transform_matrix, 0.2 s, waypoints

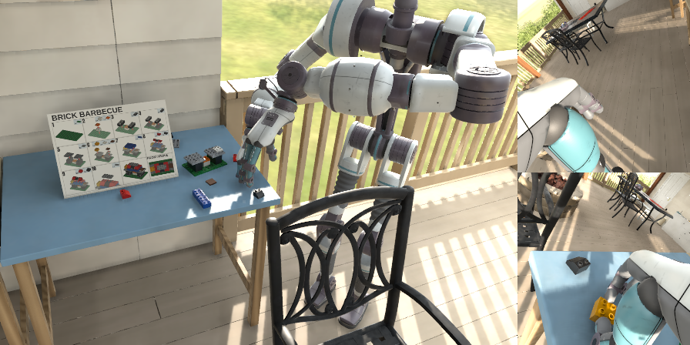R 342 -378 789, 5 2 -100, 99 16 6, 13, tips 25 33 133, 26 80 135, 9 54 87. L 682 -127 1126, 0 0 -100, -100 0 0, 119, tips 21 13 152, 30 -130 154, 6 -130 154. Base. Camera 1585 393 1803, -72 -42 -56, -54 84 7
right matrix: -0.157 0.986 0.053 0.342 0.988 0.156 0.020 -0.378 0.011 0.055 -0.998 0.789; gripper: 0.013; thumb: 0.025 0.033 0.133; index: 0.026 0.080 0.135; middle: 0.009 0.054 0.087
left matrix: 0.001 -1.000 0.000 0.682 -1.000 -0.001 0.001 -0.127 -0.001 0.000 -1.000 1.126; gripper: 0.119; thumb: 0.021 0.013 0.152; index: 0.030 -0.130 0.154; middle: 0.006 -0.130 0.154
base: 0.000 0.000 0.000

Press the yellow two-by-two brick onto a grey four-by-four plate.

right matrix: -0.157 0.986 0.053 0.342 0.987 0.156 0.020 -0.378 0.011 0.055 -0.998 0.797; gripper: 0.001; thumb: 0.026 0.046 0.128; index: 0.029 0.065 0.129; middle: 0.009 0.054 0.083
